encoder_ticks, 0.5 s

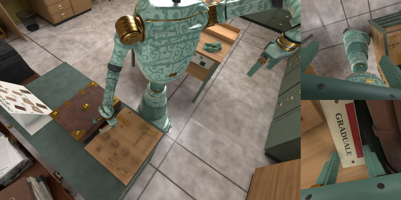R joints -22 11 28 94 48 -95 75, 173 -448 20, 0 0 -100, -96 -28 0, 43. L joints 132 34 -113 89 161 -114 86, 445 194 598, 0 0 -100, 0 -100 0, 110. Torso joints 579. Base. Camera 638 -447 1008, -46 29 -84, 41 91 8
1796,2169,2368,3122,2596,973,2899,43,3554,2435,759,3059,3878,753,3028,110,579,0,0,2048

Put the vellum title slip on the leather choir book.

1781,2157,2383,3205,2632,884,2947,33,3554,2435,759,3059,3878,753,3028,110,579,0,0,2048
